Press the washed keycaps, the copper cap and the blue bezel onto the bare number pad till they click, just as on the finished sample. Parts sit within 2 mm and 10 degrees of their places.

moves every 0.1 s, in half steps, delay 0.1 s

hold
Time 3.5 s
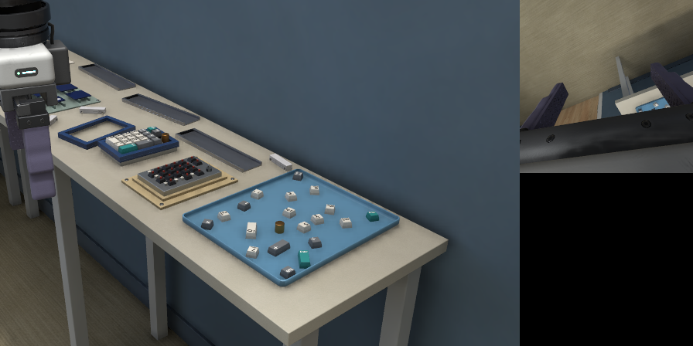C527 R448572393500600501453499588110e397535321

Re509510498
Re519526495
hold
Re510516497
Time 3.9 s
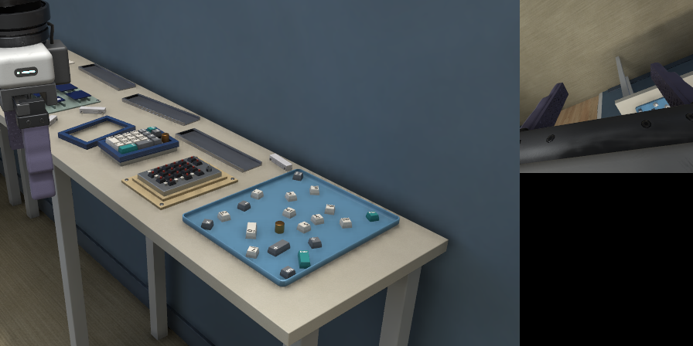C527 R448572394500600501453499588110e399538321

hold
hold
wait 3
B502500500
B511501500
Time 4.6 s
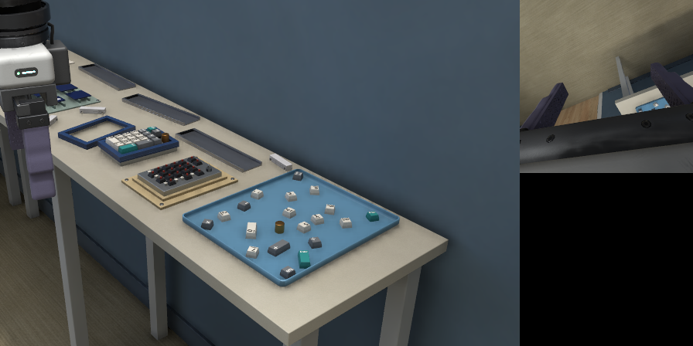C527 R448572394500600501453499588110e400539321

B525503500
B541506500
B553507500
B561508501
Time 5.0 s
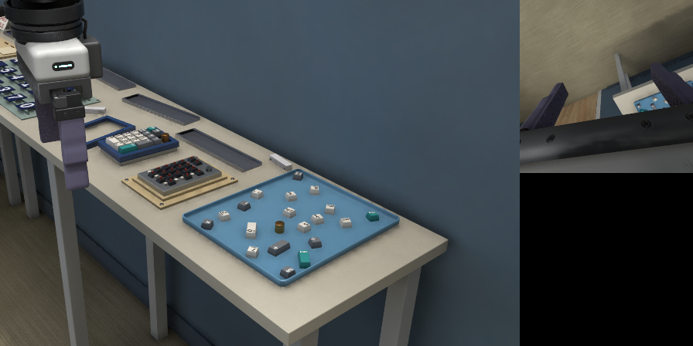C527 R459572402500600501453499588110e411539329

B564508501
B563508501
B557507500
B548506500
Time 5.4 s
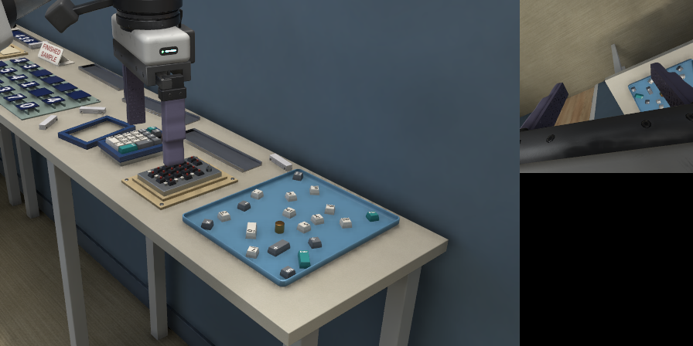C527 R480572417500600501453499588110e432539343

B535505500
B520503500
hold
hold
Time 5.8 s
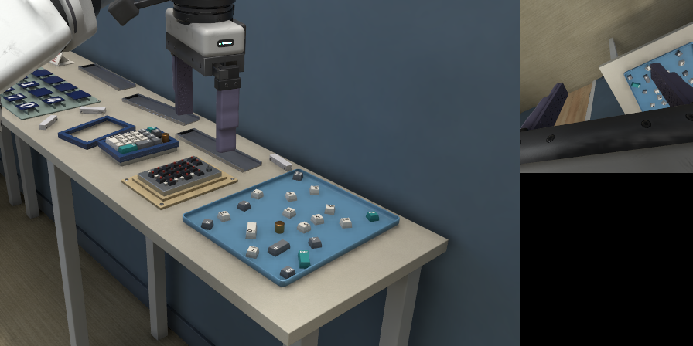C527 R488572423500600501453499588110e440539349

hold
hold
hold
hold
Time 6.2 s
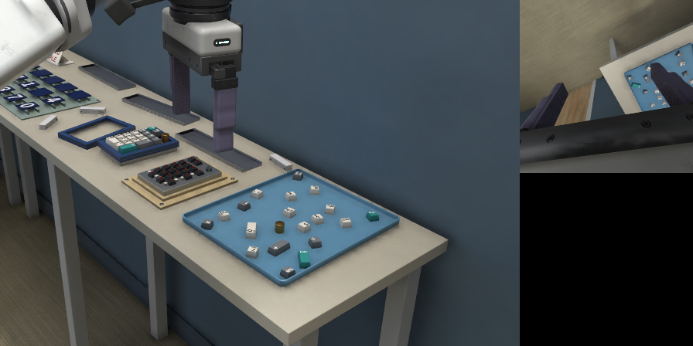C527 R488572422500600501453499588110e440539349

hold
R497506515498504501500
R491514537500508503500
R480528573498516504500
R473540599496522505500e569470548
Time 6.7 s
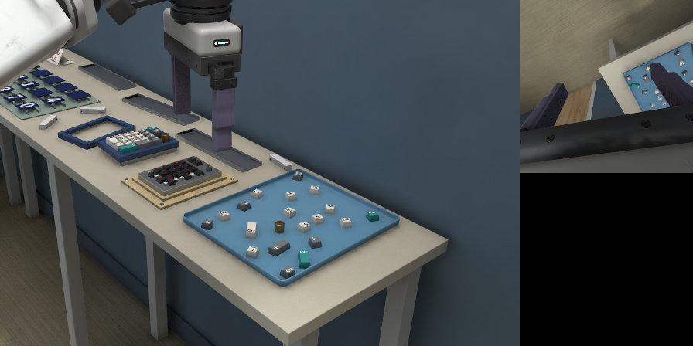C527 R487573427499600501456499590110e444536352

R469546617496526508500e593476562
R468546623499526508500e612500573
R468544623499528508500e623522582
R468544623499528508500e619526593
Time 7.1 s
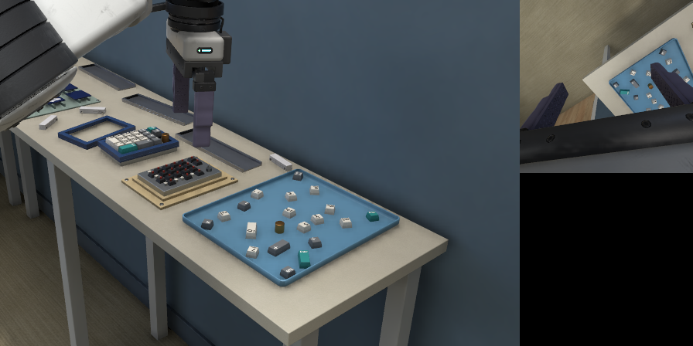C527 R481582450494600499473500596110e465535366

R468546623499526508500e610528604
R467546624500526507500e592516611
R467546624500526507500e586528615
R469544624500528507500e574528620
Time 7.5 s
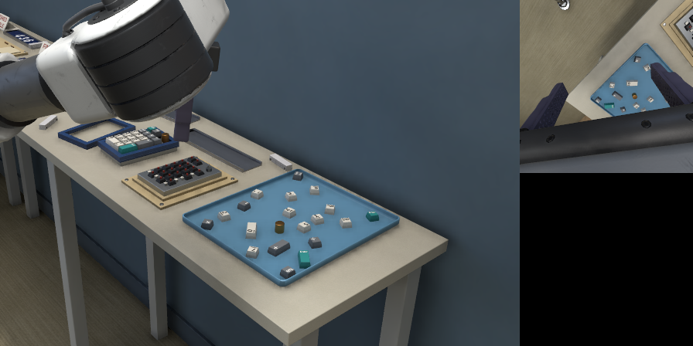C527 R474592475488599499491500600110e485539388

R469546624502528509500
R469544624503528508500
R468544626503526508500
R469544627503526508500
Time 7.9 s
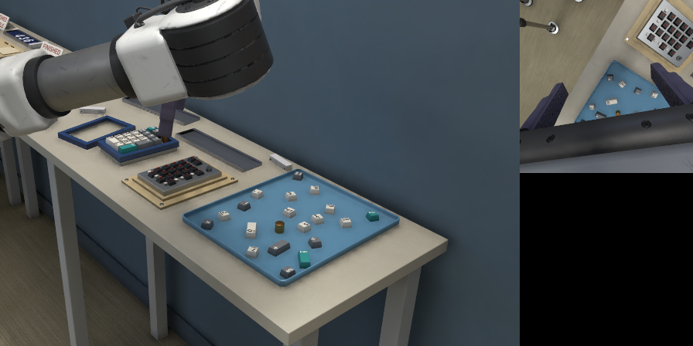C527 R468601500482598502510500599110e495542412

R469546627505528509500
R469546627505528509500
R471544626503528508500
R469544627503526508500
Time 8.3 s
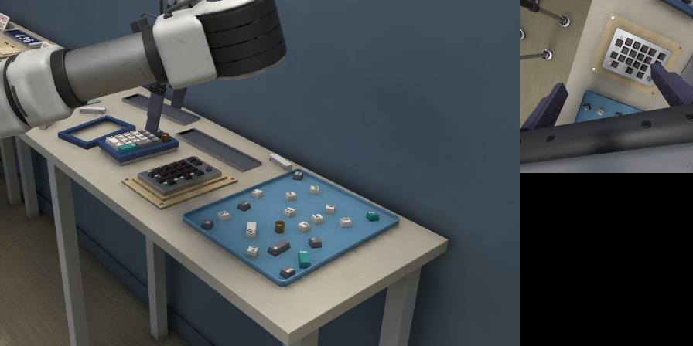C527 R461610525477597506528500596110e497546436

R470546629506526508500
R470546629506528508500
R472544625506528508500
R473542619505526506500
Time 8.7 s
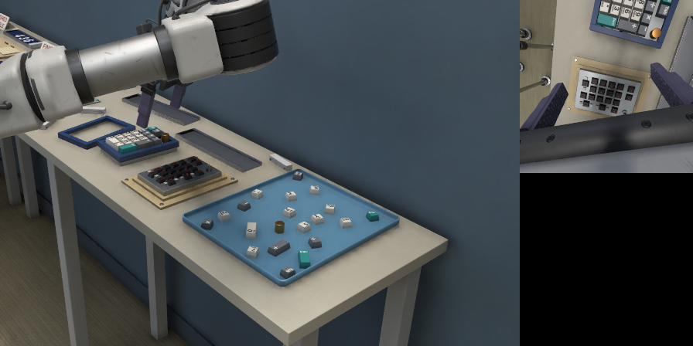C527 R455619550473596513546501589110e494554458

R480536599505522504500
R486526577505516504500
R494516548504510502500
R495508526
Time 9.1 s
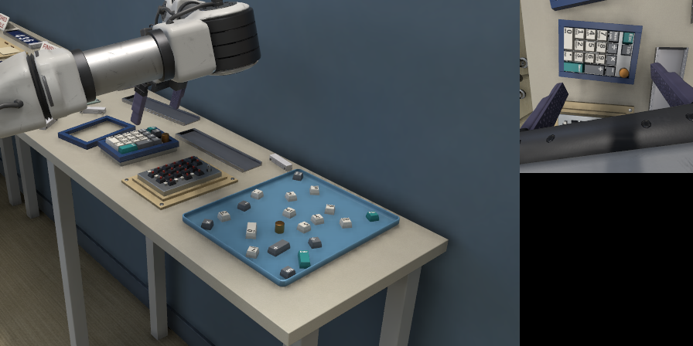C527 R451625568472594519557501582110e490559470

R499504511503502500500
hold
hold
hold
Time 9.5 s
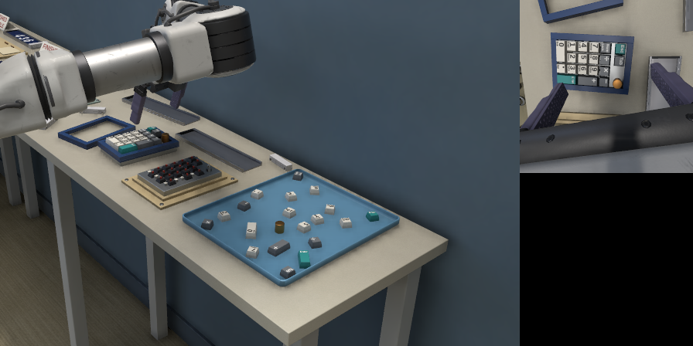C527 R450626570472594520558500581110e490559471

R511494489500508500500
R526488475500518500500
R551476448500534500500e525458431
R571468428500548500500
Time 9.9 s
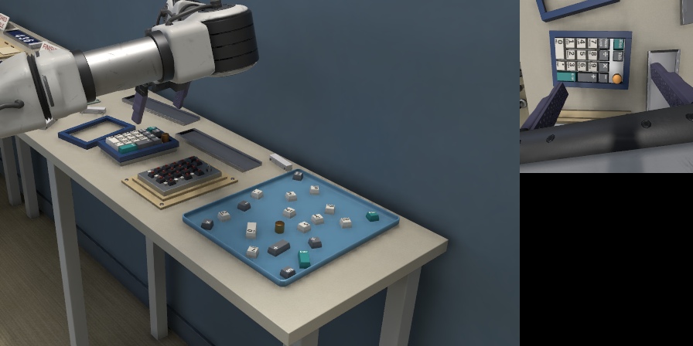C527 R454625567474594522564500576110e492556464

R584462415499556498500
R584464413498558501500
R583464414498558501500
R584464413500558500500e506468390
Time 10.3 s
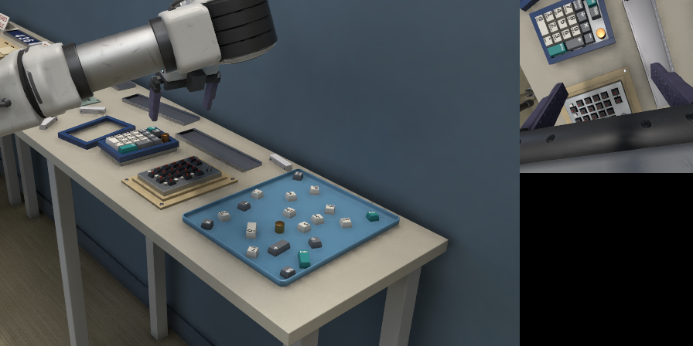C527 R470617550484594531589500547110e496544442

R584462413499556498500e506490390
R584462413500556500500e502502395
R585462414500556500500e496502400
R586462411500558500500e491506403
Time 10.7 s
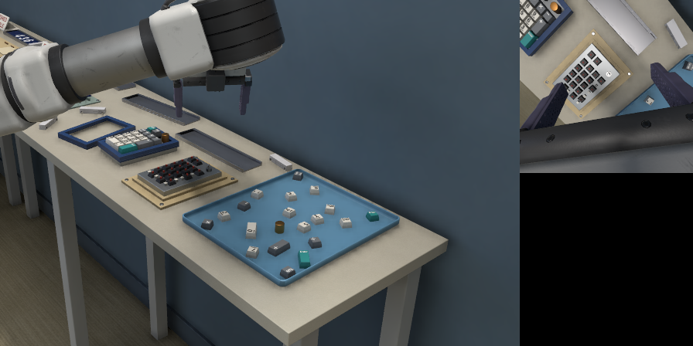C527 R487610533497594535600500509110e496542420

R586464411497558500500e483492412
R586464411497558500500e481494419
R586462411499556498500e479498423
R585462410500556500500e475494428
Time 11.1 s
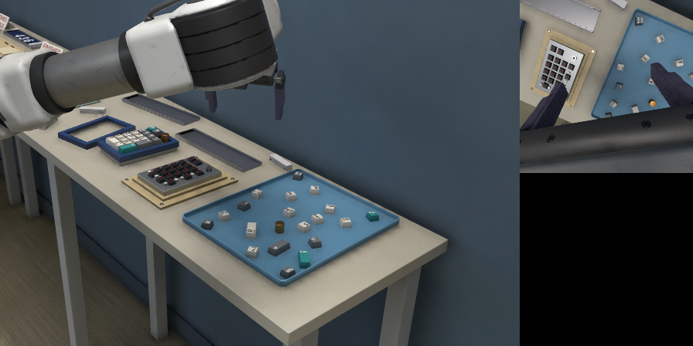C527 R504602515511594533595500469110e492542403

R583464411500556500500e477498437
R579464416500554500500e481506449
R565472430499544498500e485504464
R550480447497534500500
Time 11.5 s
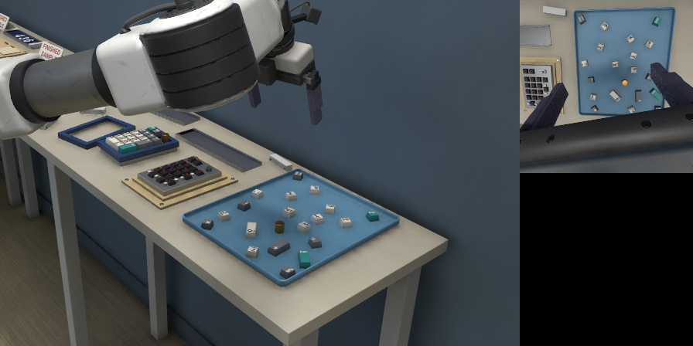C527 R520595497522594527577500436110e488542392

R530486467499520498500
R517492482500512500500
hold
hold
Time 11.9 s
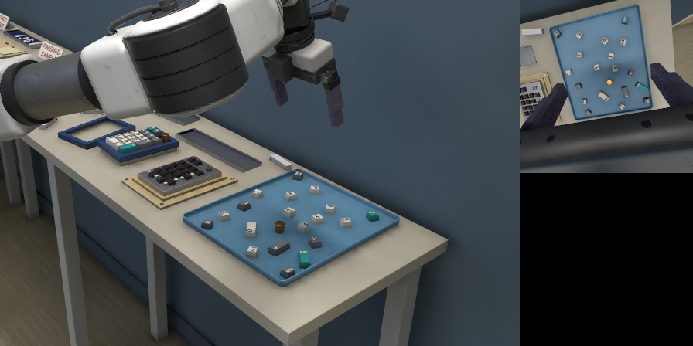C527 R526592491526594523567500426110e487541390

hold
hold
hold
R500516493497492502460
R499536483494480505460
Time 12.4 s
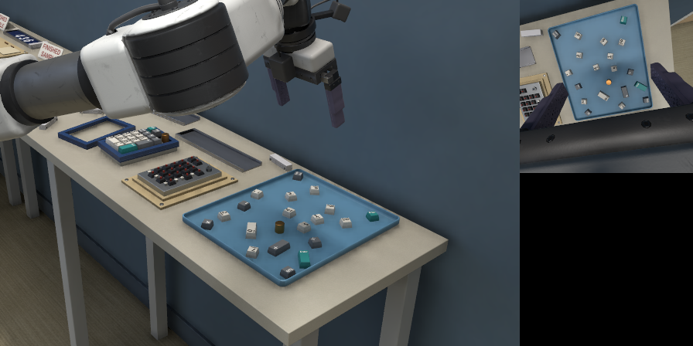C527 R526593490525594523568500427110e487541390

R499570463489462511460
R497598447483446513500
R497618437480438513460
R498620436479436511460
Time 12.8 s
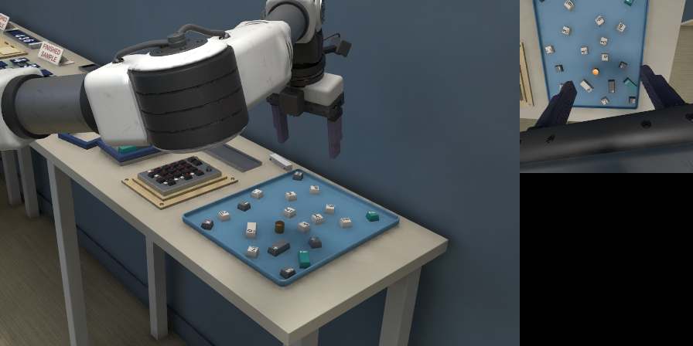C527 R525611481511598518588499453070e488552385

R498616436477436510460
R500608437476440505460
R501590449480450503470
R502566460484462502500
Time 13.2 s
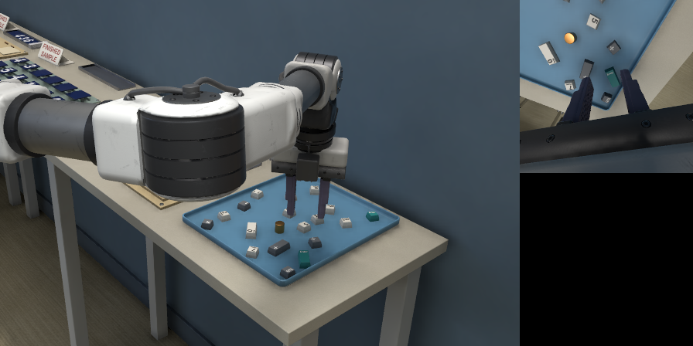C527 R525633469501600505600500492022e488561383

R502540476490476500500
R500522487494488499500
R499510496
hold
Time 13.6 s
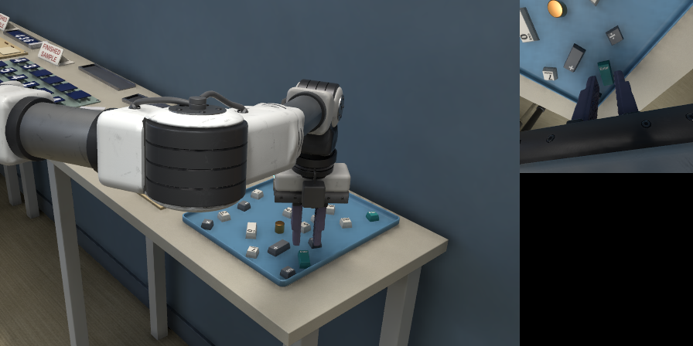C527 R525639465500600500600500504021e489563384

R500500500500500500500
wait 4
R500504497
R499508496500502500500
R499512496
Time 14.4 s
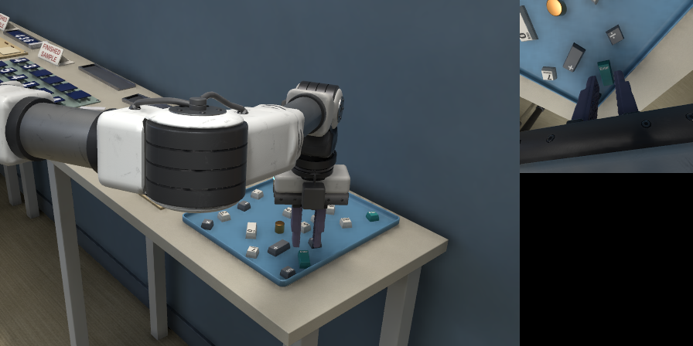C527 R525639465500600500600500503021e489563383

R499512498
R500512500
R498512501
R500512500
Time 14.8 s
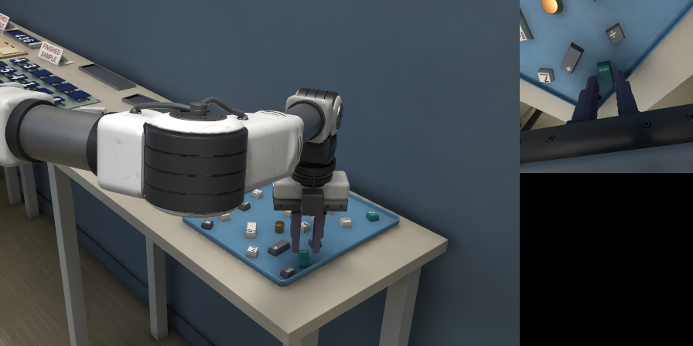C527 R525642465500600500600500503021e489564383

R500512500
R500512500
R500512500
R500510500
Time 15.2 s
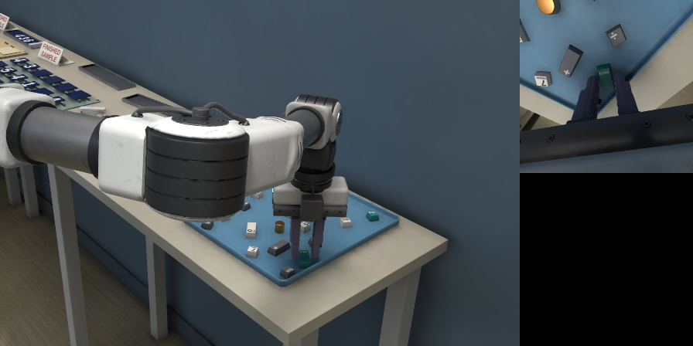C527 R525644465500600500600500503021e489566384

R500510500
R500512500
R500512500
R500512500
